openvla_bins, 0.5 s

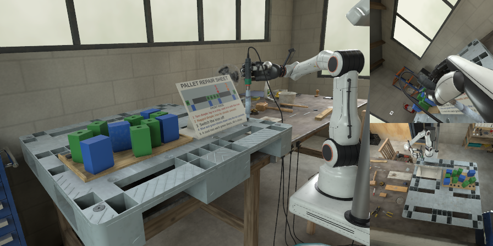R 336 -288 1291, -74 19 -64, -67 -22 71, 26, tips 22 45 175, 29 93 177, 6 92 177, -17 91 173, -39 93 155. Base. Camera 1396, -6 -96 -28

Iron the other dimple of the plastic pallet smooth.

127 128 128 128 128 128 20 128 128 128 128 128 128 128 128 128 128 128 128 128 128 128 128 128 128
